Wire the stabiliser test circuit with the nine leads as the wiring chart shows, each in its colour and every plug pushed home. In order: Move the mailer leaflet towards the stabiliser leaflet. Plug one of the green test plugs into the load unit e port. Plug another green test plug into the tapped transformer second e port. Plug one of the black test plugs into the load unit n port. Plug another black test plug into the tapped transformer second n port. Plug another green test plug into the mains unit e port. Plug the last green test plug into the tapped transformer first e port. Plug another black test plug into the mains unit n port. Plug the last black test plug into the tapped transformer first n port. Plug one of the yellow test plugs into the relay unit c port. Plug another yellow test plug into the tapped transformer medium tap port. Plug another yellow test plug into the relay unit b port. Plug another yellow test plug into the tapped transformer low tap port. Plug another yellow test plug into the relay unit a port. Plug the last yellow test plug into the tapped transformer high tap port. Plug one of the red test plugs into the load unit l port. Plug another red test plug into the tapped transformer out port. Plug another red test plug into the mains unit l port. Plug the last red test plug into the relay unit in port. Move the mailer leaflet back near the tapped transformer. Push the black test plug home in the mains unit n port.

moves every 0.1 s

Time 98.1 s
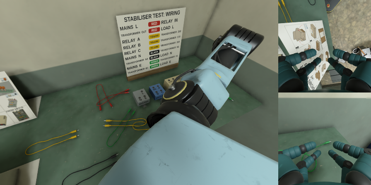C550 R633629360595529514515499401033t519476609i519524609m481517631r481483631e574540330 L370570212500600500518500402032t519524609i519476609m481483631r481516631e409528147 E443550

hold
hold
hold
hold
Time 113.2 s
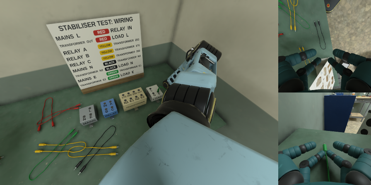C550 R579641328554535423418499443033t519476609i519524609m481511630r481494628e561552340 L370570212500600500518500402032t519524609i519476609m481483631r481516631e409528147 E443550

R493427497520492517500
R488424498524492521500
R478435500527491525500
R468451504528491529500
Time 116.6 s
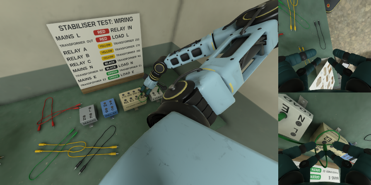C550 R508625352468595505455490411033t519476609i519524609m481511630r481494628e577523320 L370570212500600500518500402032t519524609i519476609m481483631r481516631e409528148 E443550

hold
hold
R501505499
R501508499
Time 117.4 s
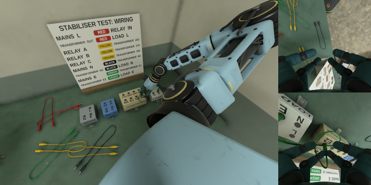C550 R508627353468594506456490411033t519476609i519524609m481512629r481495627e576524322 L370570212500600500518500402032t519524609i519476609m481483631r481516631e409528148 E443550

R502512500499500499500
R503512501r500511495
R502512501r500512494
hold
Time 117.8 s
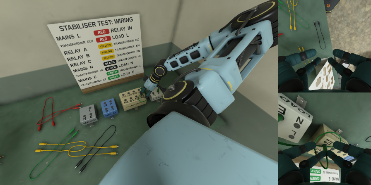C550 R508628353467594506456490411033t519476609i519524609m481512629r481496626e576525323 L370571212500600500518500402032t519524609i519476609m481483631r481516631e409528149 E443550

R501512501r500511495
R500511500
hold
R500510499
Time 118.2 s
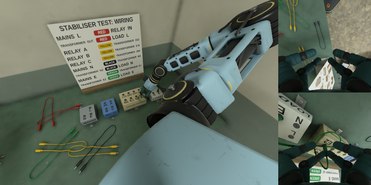C550 R508628353467594507455490411033t519476609i519524609m481512628r481496625e575525323 L370571212500600500518500402032t519524609i519476609m481483631r481516631e409528149 E443550

R501506500
R501503501
R501502501
hold
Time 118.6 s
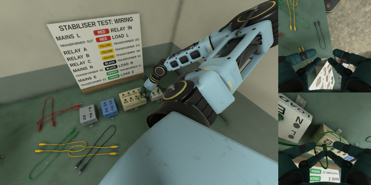C550 R508628353467594506455490411033t519476609i519524609m481512629r481495626e576524322 L370570212500600500518500402032t519524609i519476609m481483631r481516631e409528148 E443550

hold
hold
Rm500502499r500493502
Rm500508499r500489502
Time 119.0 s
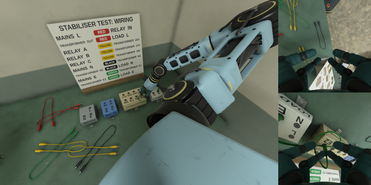C550 R508628352468595506456490411033t519476609i519524609m481513629r481494626e576524322 L370570212500600500518500402032t519524609i519476609m481483631r481516631e409528148 E443550

Rm500507498r500489501
Rm500507498r500489501
Rm500504501r500490502
Rm500500503r500496503
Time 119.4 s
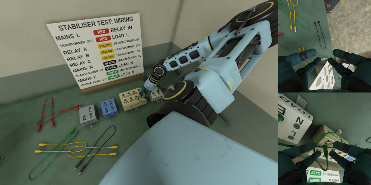C550 R508629352469595505455490411033t519476609i519524609m481520628r481481628e576525322 L370570212500600500518500402032t519524609i519476609m481483631r481516631e409528147 E443550

Rm500496503r500500503
Rm500497503
hold
Rm500499501
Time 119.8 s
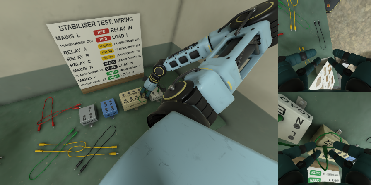C550 R508628352469595505455490411033t519476609i519524609m481517631r481482631e575525322 L370570212500600500518500402032t519524609i519476609m481483631r481516631e409528148 E443550

hold
hold
R500502499506500499500
R499504498511500499500
R498503497511500499500
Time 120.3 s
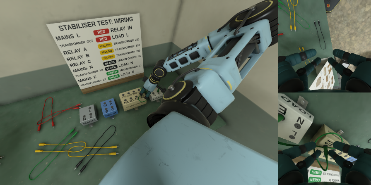C550 R508629352470595510455495411033t519476609i519524609m481517631r481483631e575524323 L370570212500600500518500402032t519524609i519476609m481483631r481516631e409528148 E443550

hold
R499500498
hold
hold
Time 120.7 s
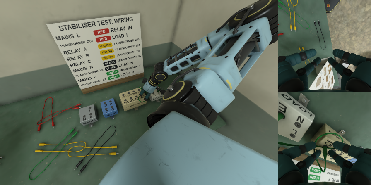C550 R508630352470594515455500411033t519476609i519524609m481517631r481483631e574523323 L370570212500600500518500402032t519524609i519476609m481483631r481516631e409528148 E443550

hold
Rm500493500r500508500
Rm500483493r500517493
Rm500483493r500517493
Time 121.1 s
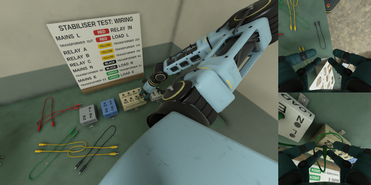C550 R508630352470594515455500411033t519476609i519524609m481512631r481489630e574523323 L370570212500600500518500402032t519524609i519476609m481483631r481516631e409528148 E443550

Rm500483492r500517492
Rr500516492
hold
Rm500483492
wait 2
R501497499
R501494499
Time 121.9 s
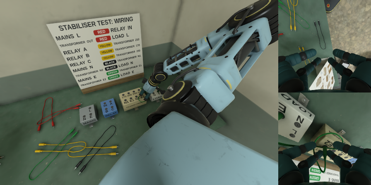C550 R508630352470594515455500411033t519476609i519524609m481512630r481489629e574523323 L370570212500600500518500402032t519524609i519476609m481483631r481516631e409528147 E443550

R501492499
R501490499
R501488499
R501487499
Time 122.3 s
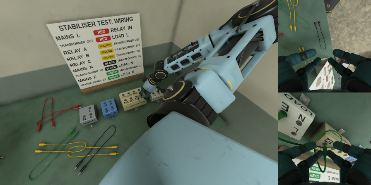C550 R508627352470594515455500411033t519476609i519524609m481512630r481489629e575522322 L370570212500600500518500402032t519524609i519476609m481483631r481516631e409528147 E443550

R501487499
R500488499
R500491499
hold
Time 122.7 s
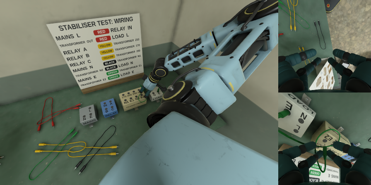C550 R508623352470594515455500411033t519476609i519524609m481512630r481489629e575519319 L370570212500600500518500402032t519524609i519476609m481483631r481516631e409528148 E443550

R500497499500500501500
hold
hold
hold
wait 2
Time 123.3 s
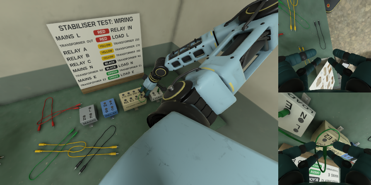C550 R507623352469594515455500411033t519476609i519524609m481512630r481489629e575519319 L370570212500600500518500402032t519524609i519476609m481483631r481516631e409528148 E443550

R506501496501500503500
R510502493502500506500
R512504492502500506500
R510506492
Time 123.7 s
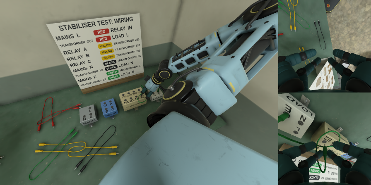C550 R509623351465592517455499411033t519476609i519524609m481512630r481489629e576518317 L370570212500600500518500402032t519524609i519476609m481483631r481516631e409528147 E443550

R506507495500500502500
R502508498
R497506502
R494504505
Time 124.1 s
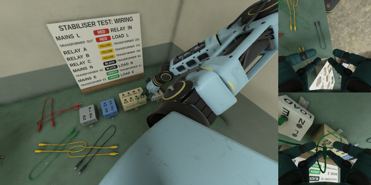C550 R510626350463592517455498410033t519476609i519524609m481512630r481489629e576519317 L370570212500600500518500402032t519524609i519476609m481483631r481516631e409528148 E443550

R492501506
R493500506
R495499504
hold
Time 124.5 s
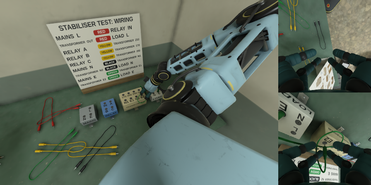C550 R508626352464592516455498411033t519476609i519524609m481512630r481489629e576520319 L370570212500600500518500402032t519524609i519476609m481483631r481516631e409528148 E443550

hold
hold
hold
R504488497501500501500
R506474495502500502500
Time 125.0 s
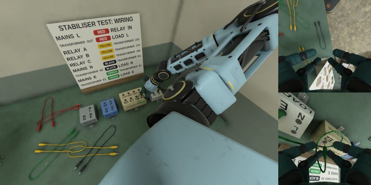C550 R508626352463592517455498411033t519476609i519524609m481512630r481489629e576520319 L370570212500600500518500402032t519524609i519476609m481483631r481516631e409528147 E443550

R507454495502500503500
R504442496
R496444501
R489456505
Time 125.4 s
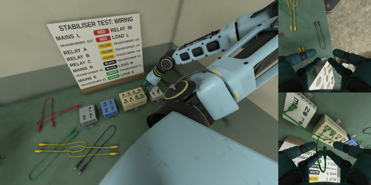C550 R508608352462590519455500411033t519476609i519524609m481512630r481489629e579513307 L370570212500600500518500402032t519524609i519476609m481483631r481516631e409528148 E443550

R489473507
hold
R497494502500500501500
hold
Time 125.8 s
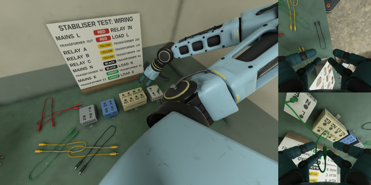C550 R506603353461590518455499411033t519476609i519524609m481512630r481489629e580513305 L370570212500600500518500402032t519524609i519476609m481483631r481516631e409528147 E443550

hold
hold
hold
hold
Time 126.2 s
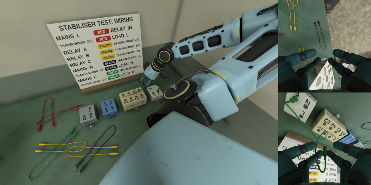C550 R506603353461590519455499411033t519476609i519524609m481512630r481489629e580514305 L370570212500600500518500402032t519524609i519476609m481483631r481516631e409528148 E443550

hold
R493503507
R486509513
R480524519500499500500
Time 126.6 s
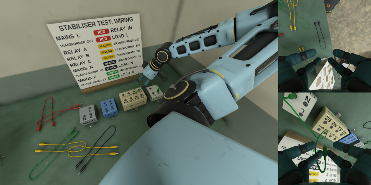C550 R503605356461590518455499411033t519476609i519524609m481512630r481489629e579514308 L370570212500600500518500402032t519524609i519476609m481483631r481516631e409528148 E443550

R480539519
R486548513
R495549504
R502541497
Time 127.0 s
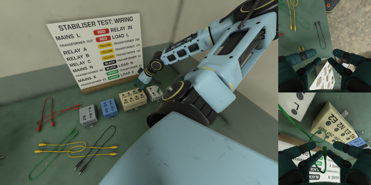C550 R499619359461590518456498410033t519476609i519524609m481512630r481489629e573519321 L370570212500600500518500402032t519524609i519476609m481483631r481516631e409528147 E443550

R505530495
R505518495
hold
hold
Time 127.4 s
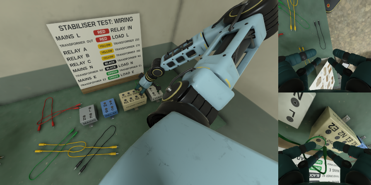C550 R500625359461590518456499410033t519476609i519524609m481512630r481489629e571522325 L370570212500600500518500402032t519524609i519476609m481483631r481516631e409528147 E443550

hold
hold
hold
R502487501
R503473502e507488485
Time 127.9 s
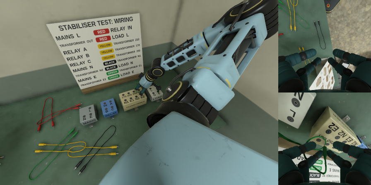C550 R500624359461590518456499410033t519476609i519524609m481512630r481489629e571521325 L370570212500600500518500402032t519524609i519476609m481483631r481516631e409528147 E443550

R503453499500500500500
R502441490
R500449468
R499467460499500500500
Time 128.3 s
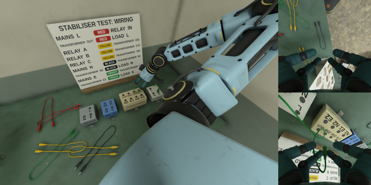C550 R501610356461590519455499411033t519476609i519524609m481512630r481489629e575515314 L370571212500600500518500402032t519524609i519476609m481483631r481516631e409528147 E443550

R499485467
hold
hold
hold
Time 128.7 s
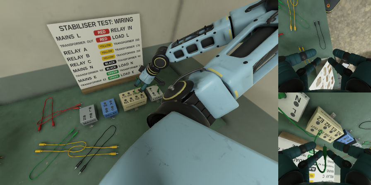C550 R500606349461590518455499411033t519476609i519524609m481512630r481489629e576511309 L370571212500600500518500402032t519524609i519476609m481483631r481516631e409528148 E443550

hold
hold
hold
hold
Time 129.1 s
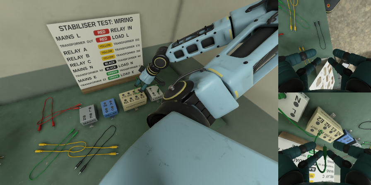C550 R500606348461590518455498411033t519476609i519524609m481512630r481489629e576511309 L370571212500600500518500402032t519524609i519476609m481483631r481516631e409528148 E443550

hold
hold
hold
R494508499
R488519498
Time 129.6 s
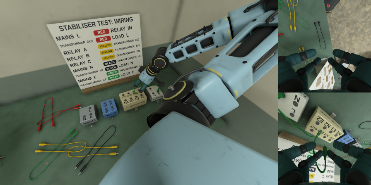C550 R500606348461590518455498411033t519476609i519524609m481512630r481489629e576511310 L370571212500600500518500402032t519524609i519476609m481483631r481516631e409528148 E443550

R484536495
R486549493
R498549496
R513541500
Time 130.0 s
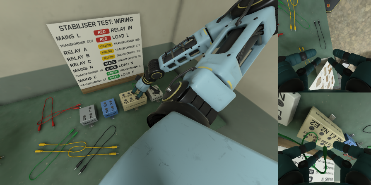C550 R496621347461591517455498411033t519476609i519524609m481512630r481489629e571517322 L370571212500600500518500402032t519524609i519476609m481483631r481516631e409528147 E443550

R522526504
R523514505
R516505504501500500500
hold
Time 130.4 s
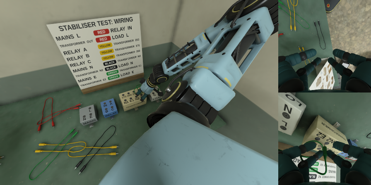C550 R502626349461590518455498411033t519476609i519524609m481512630r481489629e570518324 L370571212500600500518500402032t519524609i519476609m481483631r481516631e409528148 E443550

hold
hold
hold
hold
R509500502498500499500
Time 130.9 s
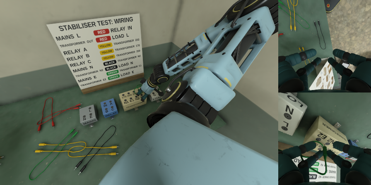C550 R503626349461590518455499411033t519476609i519524609m481512630r481489629e570518323 L370571212500600500518500402032t519524609i519476609m481483631r481516631e409528147 E443550

R516499504497500498500
R517499507
R512499508
R507500506
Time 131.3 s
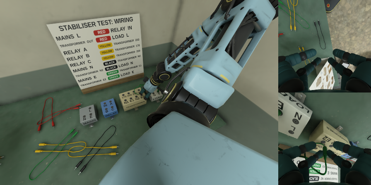C550 R507626351463591516455497411033t519476609i519524609m481512630r481489629e564511324 L370571212500600500518500402032t519524609i519476609m481483631r481516631e409528147 E443550

hold
hold
hold
hold
hold
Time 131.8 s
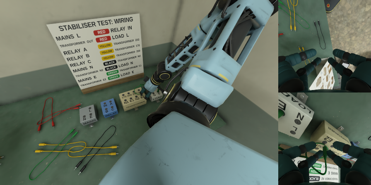C550 R508626352463591516455497411033t519476609i519524609m481512630r481489629e561510324 L370571212500600500518500402032t519524609i519476609m481483631r481516631e409528147 E443550

R501499499499500500500e479490504
R501500499e466485507
R500501499499500501500e475490507
R499503499e496502504
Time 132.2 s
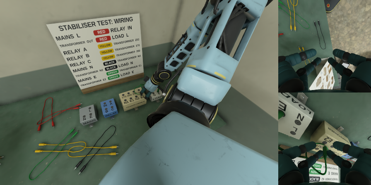C550 R508626352463592515455496411033t519476609i519524609m481512630r481489629e555506326 L370570212500600500518500402032t519524609i519476609m481483631r481516631e409528148 E443550

R500504499e514511501
R501505499e522515500
R502505499500500500500e521515500
R501505500e517514500
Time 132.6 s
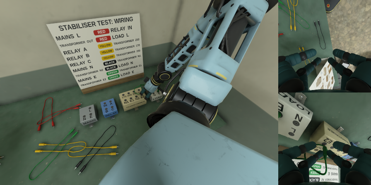C550 R508628352462591514455495411033t519476609i519524609m481512630r481489629e560510326 L370570212500600500518500402032t519524609i519476609m481483631r481516631e409528147 E443550

Re511510500
hold
hold
hold
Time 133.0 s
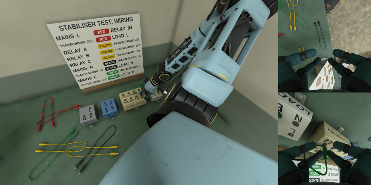C550 R508628352462591514455496411033t519476609i519524609m481512630r481490629e562512326 L370570212500600500518500402032t519524609i519476609m481483631r481516631e409528148 E443550

hold
R500503499
R500504499
R500505500
